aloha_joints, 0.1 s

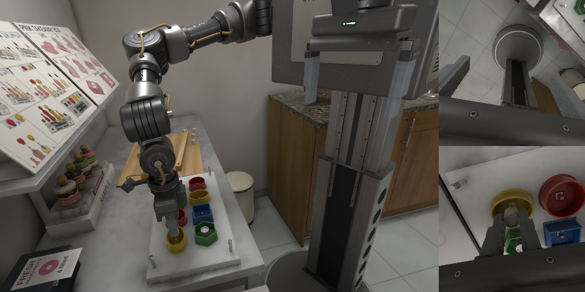R joints 81 14 -114 81 -63 -4 5, 532 -137 76, 0 0 -100, -46 -89 0, 20. L joints 139 17 -115 144 -48 22 -146, 321 138 396, 0 0 -100, 0 -100 0, 110. Torso joints 895. Base. Camera 681 302 506, -52 -73 -44, -79 61 -8
[2.420, 0.299, -2.002, 2.505, -0.840, 0.376, -2.544, 1.00, 1.417, 0.240, -1.992, 1.410, -1.093, -0.077, 0.089, 0.18, 0.895, 0.000, 0.000, 0.000]

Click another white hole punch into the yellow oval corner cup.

[2.420, 0.297, -2.001, 2.504, -0.840, 0.377, -2.543, 1.00, 1.400, 0.238, -1.998, 1.394, -1.079, -0.084, 0.078, 0.00, 0.895, 0.000, 0.000, 0.000]
